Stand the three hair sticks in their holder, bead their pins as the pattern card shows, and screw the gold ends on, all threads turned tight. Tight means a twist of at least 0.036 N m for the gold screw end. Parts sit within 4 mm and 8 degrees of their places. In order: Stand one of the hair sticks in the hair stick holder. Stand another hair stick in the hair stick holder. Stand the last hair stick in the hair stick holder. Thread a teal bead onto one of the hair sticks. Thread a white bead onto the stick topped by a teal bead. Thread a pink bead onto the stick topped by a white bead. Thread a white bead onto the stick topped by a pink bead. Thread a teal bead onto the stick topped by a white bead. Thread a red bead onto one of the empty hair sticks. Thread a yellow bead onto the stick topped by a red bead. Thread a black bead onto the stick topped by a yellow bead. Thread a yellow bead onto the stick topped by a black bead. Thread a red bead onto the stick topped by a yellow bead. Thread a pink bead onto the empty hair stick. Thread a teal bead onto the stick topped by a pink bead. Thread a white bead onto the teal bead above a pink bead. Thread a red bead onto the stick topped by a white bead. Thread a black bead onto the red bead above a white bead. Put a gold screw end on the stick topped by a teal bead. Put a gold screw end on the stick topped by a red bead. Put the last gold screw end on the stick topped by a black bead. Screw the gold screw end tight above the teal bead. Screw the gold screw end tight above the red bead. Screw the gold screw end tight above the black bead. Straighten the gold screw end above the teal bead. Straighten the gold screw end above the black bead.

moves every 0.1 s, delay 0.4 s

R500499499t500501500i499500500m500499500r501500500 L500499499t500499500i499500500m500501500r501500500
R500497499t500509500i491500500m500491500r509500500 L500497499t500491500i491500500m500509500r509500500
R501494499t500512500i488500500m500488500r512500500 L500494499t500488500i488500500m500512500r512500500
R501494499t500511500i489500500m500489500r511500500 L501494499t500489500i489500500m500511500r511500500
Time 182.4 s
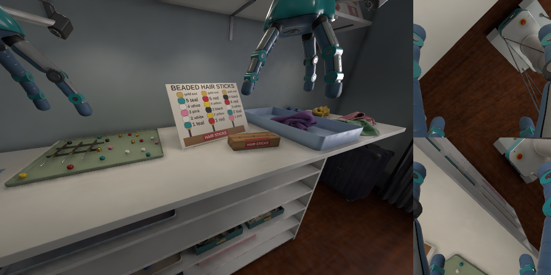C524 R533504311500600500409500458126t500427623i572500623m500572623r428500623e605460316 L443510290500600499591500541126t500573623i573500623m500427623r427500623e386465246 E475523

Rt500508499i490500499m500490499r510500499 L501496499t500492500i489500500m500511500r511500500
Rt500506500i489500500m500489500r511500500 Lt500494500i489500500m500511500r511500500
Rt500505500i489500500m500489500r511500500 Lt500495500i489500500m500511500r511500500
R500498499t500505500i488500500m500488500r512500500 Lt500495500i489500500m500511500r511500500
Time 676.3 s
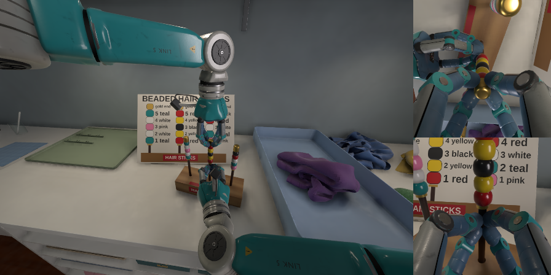C530 R503575330492500600571571506004t500492621i510500622m500509622r491500622e569542255 L505552332500600500440501580011t500513622i512500622m500488622r488500622e444489294 E500530

Ri470499474m501470474r530499475 L500498499500556500500
Ri470499475m501470475r530499476 L501498499500556500500
Ri470499474m501470474r530499475 L500498500500556500500
Ri470499474m501470474r530499475 L500498499500556499500
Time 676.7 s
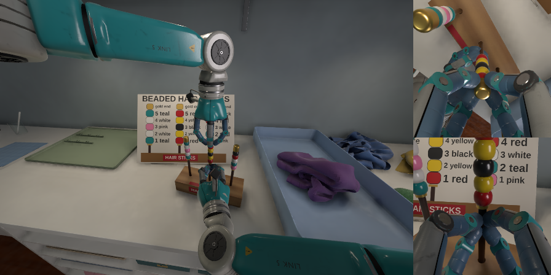C530 R503575330492500600570571506004t500492621i510500622m500509622r491500622e569542255 L505552332501600499519500598011t500513622i512500622m500488622r488500622e443488294 E500530

Ri470499474m501470474r530499475 L500498499500557499500
Ri470499474m501470474r530498475 L500497499501556500500
Ri470499474m501470474r530498475 L501497499501556500500e501501500
Ri470498474m501470474r530498475 L500498499500556500500
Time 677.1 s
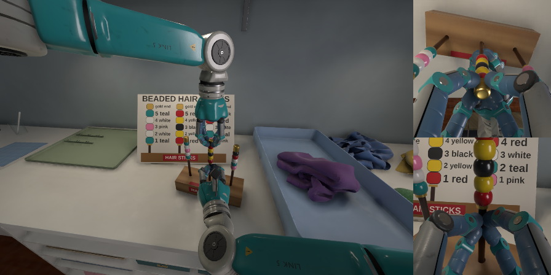C530 R503575330492500600570571506004t500492621i510500622m500509622r491500622e569542255 L505552332500600499585500553011t500513622i512500622m500488622r488500622e444486295 E500530

Rt500514491i473498479m501473479r527498480 L500498499500557500500
Rt500512492i475498481m501475481r524498482 L500498500500556500500
Rt500511493i476498483m501477483r523498484 L500498499500556500500
Rt500507496i482498488m501482488r517498489 L500498499500556500500
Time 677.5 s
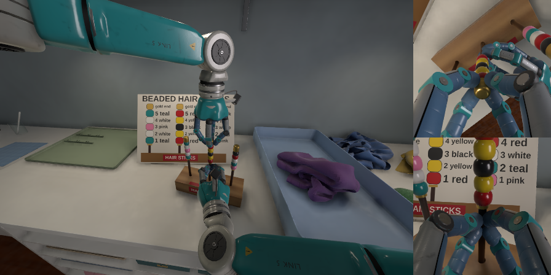C530 R503575330492500600570571506004t500492621i510500622m500509622r491500622e569542255 L505552332500600499596500473011t500513622i512500622m500488622r488500622e444485295 E500530

Rt500503499i488498493m501488493r511498494 L500497499500557500500
Rt501500500i492498496m501493496r506498497 L500497499500556500500
Ri492498496m501493496r506498497 L501498499500556500500
Ri492498495m501492495r507498496 L501498499500556500500
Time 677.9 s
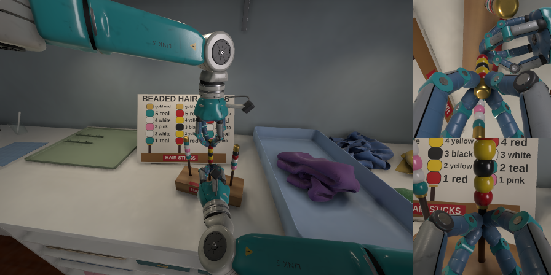C530 R503575330492500600570571506004t500492621i510500622m500509622r491500622e569542255 L505552332500600499545499411011t500513622i512500622m500488622r488500622e444485295 E500530

Rt500502499i490498495m501491495r509498496 L501498499500553500500
Rt500503498i489498494m501490494r510498494 L500498499500533500500
Rt500504498i488498493m501488493r512498494 L500497499500512500500
Rt500505497i487498492m501487492r513498492
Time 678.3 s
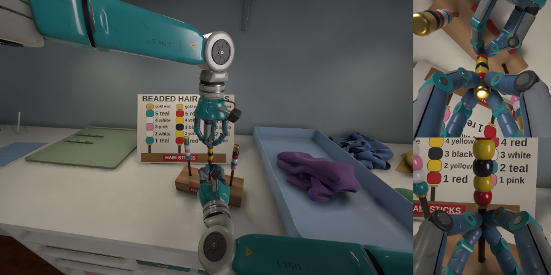C530 R503575330492500600570571506005t500491621i510500622m500510622r490500623e569542255 L505552332500600499464499407011t500512622i512500622m500488622r488500622e444484295 E500530

Ri485498491m501486491r514498491
Rt500506497i484498491m501484491r516498491 Lt500496498i493501497m500506498r507501497
Rt500507497i483498490m501483490r517498490 Lt500499499i498500499m500502499r503500499
Rt500508496i482498489m501482489r518498489 L500497500500496500500t500501500i501500500m500499500r499500500
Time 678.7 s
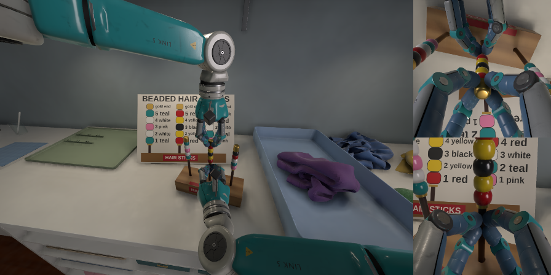C530 R503575330492500600570571506005t500491621i510500622m500510622r490500623e569542255 L505552332500600500423500436011t500513622i512500622m500488622r488500622e445483295 E500530

Rt500509495i481498487m501481487r519498488 L500497500500477500500t500502500i502500500m500498500r498500500
Ri480498486m501480486r520498487 L500498499500456500500t500503500i503500500m500497500r497500500
Rt500511493i479500486r522500486 L500498499500446500500t500504500i504500500m500496500r497500500
Rt500512492i478500485m500479485r523500484 L500499499500445500500t500503500
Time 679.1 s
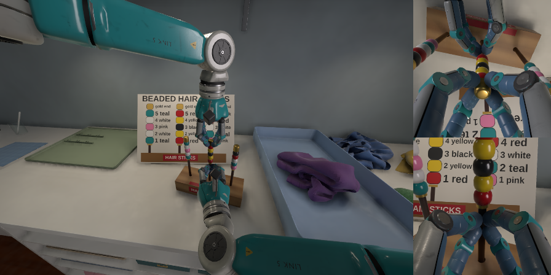C530 R503575330492500600570571506005t500491621i510500622m500510622r490500623e569542255 L505552332500600500423499436012t500513622i512500623m500488622r487500623e445483295 E500530

Rt500513491i477500484m500477484r524500483 L500499499500444500500i503500500r497500500e499505499
Ri476500483m500476483r525500482 L500499499500444500500t500501500i502500500m500498500
Rt500514490i475500482m500475482r526500481 L499499499500444500500t500501500i502500500m500498500r498500500
Rt500515490i474500481m500475481r526500480 L499499499500443500500r498500500
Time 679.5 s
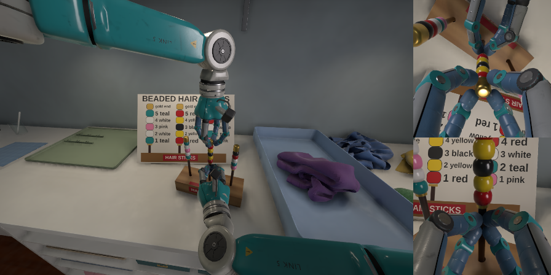C530 R503575330492500600571571506005t500491621i510500622m500510622r490500623e569542255 L505551332500600499467499406018t500516622i515500623m500485622r484500623e445483295 E500530

Rt500516489i473500479m500474479r527500479 L500499499500443500500
Ri472500478m500473478r528500478 L500498499500444500500
Rt500517488i471500477m500472477r529500477 L500498499500444500500t500501500m500499500
Rt500518487i470500476m500471476r530500475 L499499499500444500500
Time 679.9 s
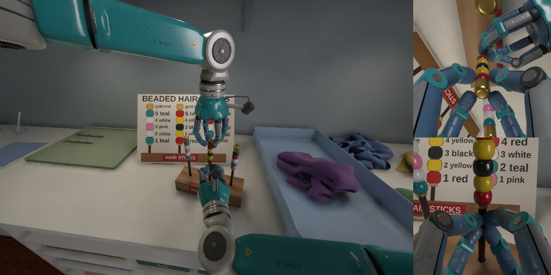C530 R503575330492500600571571506004t500492621i510500622m500509622r491500622e569542255 L505551332500600499546499411023t500518622i518500623m500482622r482500623e445485295 E500530

L500499499500444500500
L500499499500444500500
L500499499500444500500e499506499
L500498499500444500500i501500500
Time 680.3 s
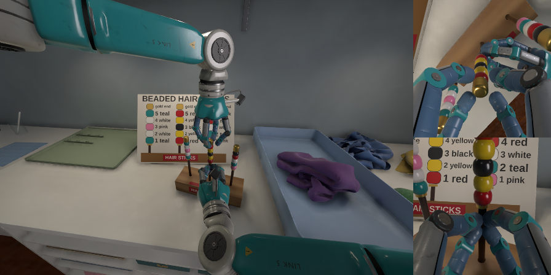C530 R503575330492500600571571506004t500492621i510500622m500509622r491500622e569542255 L505551332501600499597499475024t500519622i519500623m500481623r480500623e444485295 E500530

L500498499500444500500
L500499499500444501500
L500499499499445501500
L501499499500445500500
